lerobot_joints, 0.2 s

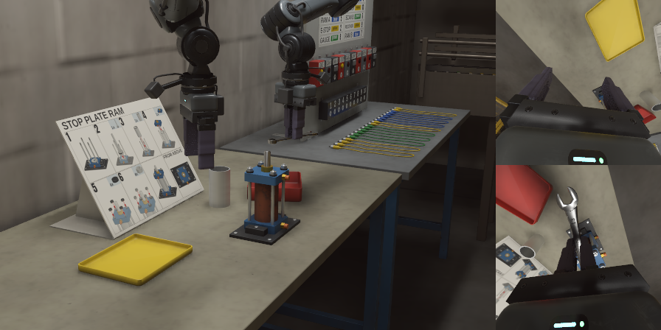R joints 53 31 -94 113 -80 -39 98, 282 -110 220, 0 1 -100, -95 33 0, 13. L joints 51 66 -84 121 -70 -29 4, 304 308 255, 0 0 -100, 72 -70 0, 94. Torso joints 712. Base. Camera -311 1336 564, 43 -86 -26, -89 -45 1
{"right_j1.pos": 52.5, "right_j2.pos": 31.4, "right_j3.pos": -93.6, "right_j4.pos": 112.9, "right_j5.pos": -79.5, "right_j6.pos": -38.6, "right_j7.pos": 97.7, "right_grip.pos": 14, "left_j1.pos": 50.7, "left_j2.pos": 66.3, "left_j3.pos": -84.4, "left_j4.pos": 120.7, "left_j5.pos": -70.1, "left_j6.pos": -28.5, "left_j7.pos": 4.3, "left_grip.pos": 100, "t1.pos": 712.3, "forward.pos": 0.0, "left.pos": 0.0, "turn_left.pos": 0.0}

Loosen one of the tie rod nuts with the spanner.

{"right_j1.pos": 62.3, "right_j2.pos": 20.8, "right_j3.pos": -101.6, "right_j4.pos": 105.9, "right_j5.pos": -75.8, "right_j6.pos": -30.7, "right_j7.pos": 109.4, "right_grip.pos": 8, "left_j1.pos": 50.7, "left_j2.pos": 66.3, "left_j3.pos": -84.4, "left_j4.pos": 120.7, "left_j5.pos": -70.2, "left_j6.pos": -28.5, "left_j7.pos": 4.4, "left_grip.pos": 100, "t1.pos": 712.0, "forward.pos": -0.1, "left.pos": 0.2, "turn_left.pos": 0.0}
